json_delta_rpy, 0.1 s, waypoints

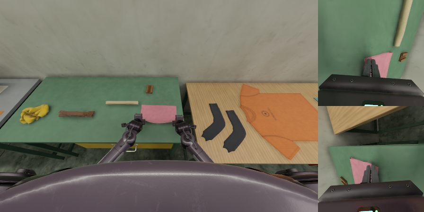R 488 -137 905, 64 0 -77, -77 0 -64, 2. L 499 139 905, 64 0 -77, 77 0 64, 2. Base. Head 0 56. Camera 125 0 1643, 56 0 -83, 0 -100 0

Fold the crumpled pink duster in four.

{"right": {"position": {"x": 0.0, "y": 0.0, "z": 2.0}, "rotation": {"roll": 0.0, "pitch": -0.2, "yaw": -0.2}, "grip": 0.16}, "left": {"position": {"x": 0.4, "y": 0.2, "z": 0.6}, "rotation": {"roll": -0.1, "pitch": -0.2, "yaw": -0.1}, "grip": 0.16}, "base": {"forward": -0.2, "left": 0.0, "turn_left": 0.0}, "head": {"pan": 0.0, "tilt": -0.3}}
